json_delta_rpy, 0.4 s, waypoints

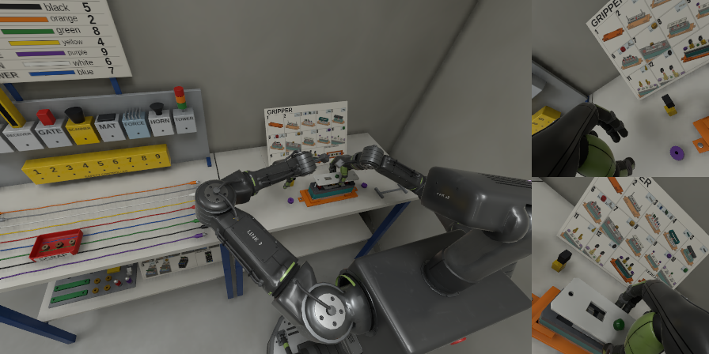R 523 -137 115, 0 0 -100, 100 -3 0, 51, tips 16 13 124, 24 79 125, 6 79 125, -10 42 56, -22 41 51. L 523 109 143, 1 1 -100, -99 -17 -1, 29, tips 15 -25 125, 23 -69 126, 6 -69 125, -10 -40 66, -21 -39 60. Base. Camera -38 390 815, 65 -24 -72, -28 -96 7

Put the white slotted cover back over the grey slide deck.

{"right": {"position": {"x": -0.2, "y": 0.1, "z": -9.7}, "grip": 0.37, "thumb": {"thumb_x": 0.8, "thumb_y": 24.4, "thumb_z": -4.2}, "index": {"index_x": -1.0, "index_y": -12.3, "index_z": -1.8}, "middle": {"middle_x": 0.4, "middle_y": -12.1, "middle_z": -3.4}, "ring": {"ring_x": -0.1, "ring_y": 0.2, "ring_z": -0.1}, "little": {"little_x": 0.4, "little_y": 0.0, "little_z": -0.1}}, "left": {"position": {"x": 0.2, "y": 0.1, "z": -0.1}, "grip": 0.31, "thumb": {"thumb_x": -0.1, "thumb_y": 0.4, "thumb_z": 0.0}, "index": {"index_x": 0.0, "index_y": 0.8, "index_z": -0.5}, "middle": {"middle_x": 0.0, "middle_y": -0.1, "middle_z": 0.0}, "ring": {"ring_x": 0.0, "ring_y": 0.0, "ring_z": 0.3}, "little": {"little_x": 0.2, "little_y": -0.3, "little_z": -0.6}}}
